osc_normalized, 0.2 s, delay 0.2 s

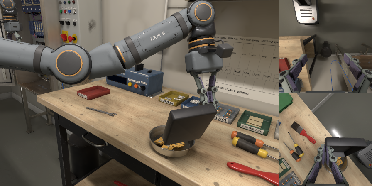R 445 -728 191, -13 -33 -93, -76 64 -12, 2. L 402 336 220, 0 0 -100, 0 100 0, 106. Camera -7 -849 382, 75 57 -34, 62 -78 5

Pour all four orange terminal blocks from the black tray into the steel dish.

[0.021, 0.096, -0.055, 0.127, -0.131, -0.144, 1.00, -0.003, -0.003, 0.002, 0.000, 0.000, 0.000, -1.00]
